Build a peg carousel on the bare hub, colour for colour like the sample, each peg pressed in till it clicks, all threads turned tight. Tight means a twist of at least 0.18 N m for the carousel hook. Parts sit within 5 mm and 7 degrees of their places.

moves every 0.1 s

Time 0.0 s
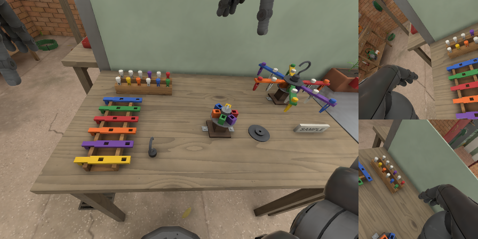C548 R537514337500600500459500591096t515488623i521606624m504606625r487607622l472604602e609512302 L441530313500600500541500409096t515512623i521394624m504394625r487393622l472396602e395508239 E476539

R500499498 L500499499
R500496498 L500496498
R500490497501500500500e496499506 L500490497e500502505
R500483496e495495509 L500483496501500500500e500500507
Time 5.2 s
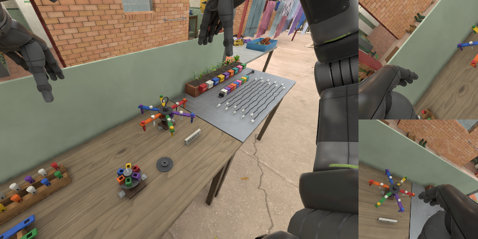C540 R529520354500600500459500591096t515488623i521606624m504606625r487607622l472604602e594526324 L433536330500600500541500409096t515512623i521394624m504394625r487393622l472396602e394532264 E476539

E548506
E581511
E611515
E634518
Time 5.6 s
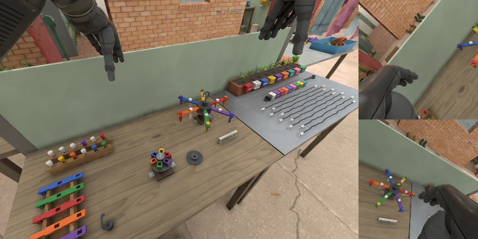C543 R570519339500600500493500600096t515488623i521606624m504606625r487607622l472604602e621525289 L472535350500600500507500400096t515512623i521394624m504394625r487393622l472396602e413531301 E496541

E646520
E647520
E637518
E616515
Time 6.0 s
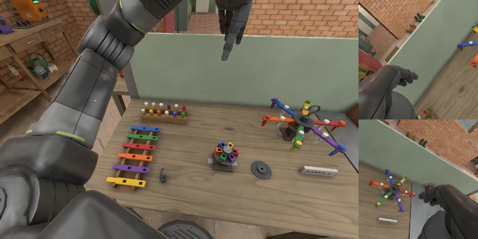C548 R621518284500600500552500585096t515488623i521606624m504606625r487607622l472604602e633524213 L547534349500600500448500415096t515512623i521394624m504394625r487393622l472396602e470530344 E532546

E585511
E550507
hold
hold
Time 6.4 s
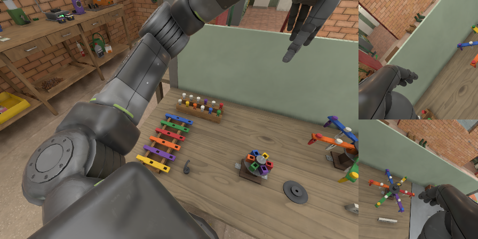C549 R630517257500600500570500571096t515488623i521606624m504606625r487607622l472604602e625524185 L573534337500600500430500429096t515512623i521394624m504394625r487393622l472396602e497529349 E545548

hold
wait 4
Li499500500m500508500r500502501
Li497500500m500530494r500525500l501510505
Li495500500m501552474r501555484l504540505
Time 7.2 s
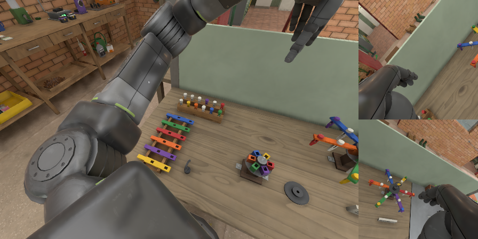C549 R630517256500600500571500571096t515488623i521606624m504606625r487607622l472604602e625523184 L573534337500600500430500429096t515512623i520394624m504407624r487401623l472398604e497529349 E545548

Li495500500m502550454r502558458l507562483
Lm502528458r502536447l506550456
Ll503522457
Ll500501478
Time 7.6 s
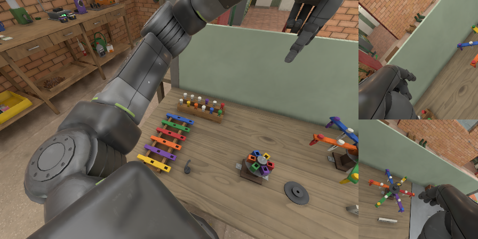C549 R630517256500600500571500571096t515488623i521606624m504606625r487607622l472604602e625523184 L573534337500600500430500429072t515512623i515395624m506456576r490460570l479462569e497529349 E545548

Lr500500496l500500494
Ll501500498
Ll501500498
hold
Ll500500498
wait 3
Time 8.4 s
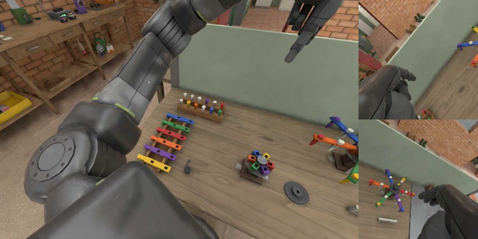C549 R630517256500600500571500571096t515488623i521606624m504606625r487607622l472604602e625523184 L573534337500600500430500429072t515512623i515395624m506456575r490460566l479461560e497529349 E545548

L491503499500505500500t500497501i500508502e489500504
L483509498500511500500t500492502i500514502
L472516497500518500500t500489501i500516501
L463523496500525500500t500488500i500511500
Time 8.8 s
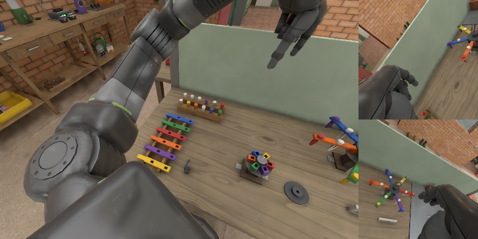C549 R630517256500600500571500571096t515488623i521606624m504606625r487607622l472604602e625523184 L565539336500600500417500445054t515502625i515411626m506456575r490460566l479461560e489533353 E545548

L457527496500530500500t500490500i500510500
L455529495499532500500t500489500i500512500
L455530494499532500500t500488500i500511500
L455531493500532500500t500490500i500512500
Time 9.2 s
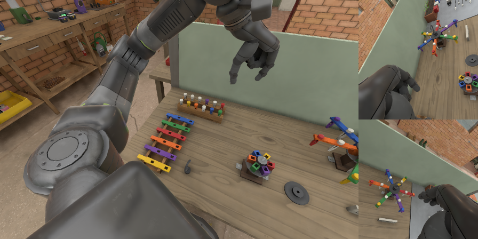C549 R630517256500600500571500571096t515488623i521606624m504606625r487607622l472604602e625523184 L547552334500600500401501488033t515488625i515424626m506456575r490460566l479461560e467548357 E545548

L455532493500532500500t500490500i500505500
L455532494499532500500t500491500i500506500
L455532495499532501500t500491500i500504500e443512484
L456533495500533501500t500497499i500507499m500500499l500499499e446505481
